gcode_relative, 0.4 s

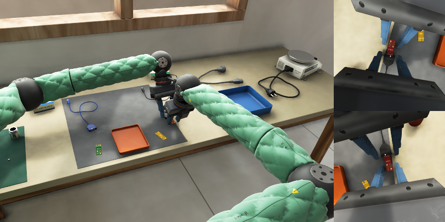R 859 -145 18, 22 26 -94, 76 -65 1, 30. L 888 -111 19, -29 -33 -90, -76 65 0, 41. Camera 8 -407 723, 76 26 -60, 37 -93 7

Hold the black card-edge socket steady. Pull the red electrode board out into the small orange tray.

T1 G91 G1 X0.6 Y0.6 Z-1.2 A0.0 B0.0 C0.0 S0.0
T2 G91 G1 X-0.6 Y0.2 Z-0.8 A0.1 B0.1 C0.0 S1.0
